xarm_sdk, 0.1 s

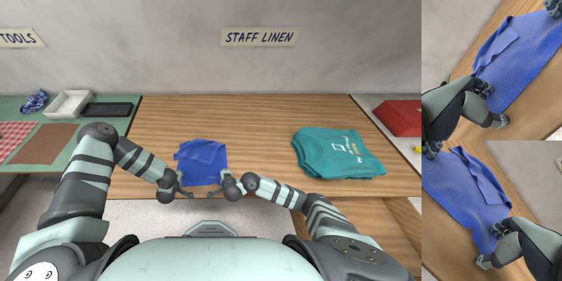R 368 -62 814, 1 0 -100, 100 3 1, 54, tips 12 6 104, 18 73 105, 3 72 105, -10 73 102. L 364 149 813, 2 0 -100, -100 -3 -2, 53, tips 12 -6 105, 17 -72 105, 3 -72 105, -11 -73 102. Base. Head 0 55. Camera 123 0 1518, 57 0 -82, 0 -100 0
right.set_servo_cartesian([367.5, -62.1, 813.9, 179.4, -0.2, 91.9])
right.set_gripper_position(568)
right.move_thumb(12.5, 6.1, 104.5)
right.move_index(17.5, 72.6, 105.1)
right.move_middle(3.4, 72.4, 105.0)
right.move_ring(-10.3, 72.9, 102.0)
left.set_servo_cartesian([363.8, 149.4, 812.9, -178.8, -0.2, -88.1])
left.set_gripper_position(563)
left.move_thumb(12.3, -6.1, 104.6)
left.move_index(17.5, -72.2, 105.3)
left.move_middle(3.3, -71.9, 104.8)
left.move_ring(-10.9, -73.0, 102.0)
base.move(0.0, 0.0, 0.0)
head.move(0.0, 55.0)

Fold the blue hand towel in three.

right.set_servo_cartesian([367.1, -62.2, 812.0, 179.9, -0.1, 91.9])
right.set_gripper_position(578)
right.move_thumb(12.6, 6.5, 104.5)
right.move_index(17.5, 73.5, 106.1)
right.move_middle(3.4, 72.6, 105.0)
right.move_ring(-10.0, 72.4, 102.0)
left.set_servo_cartesian([362.5, 149.3, 808.9, -179.9, -0.1, -88.0])
left.set_gripper_position(583)
left.move_thumb(12.4, -6.2, 104.6)
left.move_index(18.4, -73.8, 105.4)
left.move_middle(3.2, -74.5, 105.8)
left.move_ring(-10.8, -72.4, 102.0)
head.move(0.0, 54.9)
